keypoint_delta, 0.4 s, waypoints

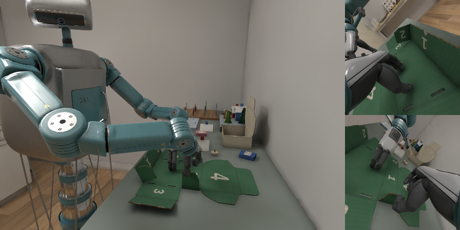R 74 347 616, 7 99 11, 50 -13 85, 24, tips 17 21 105, 16 77 107, 6 44 74. L 6 395 757, 0 100 -1, 12 1 99, 49, tips 16 -16 124, 21 -82 125, 4 -79 125. Base. Camera 412, 0 23 97, 100 -1 0

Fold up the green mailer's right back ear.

R511522544496500498501499505t499497502i500500500m500500500 L500521505498499498499500507t499501501i500504500m499500500 B500500500
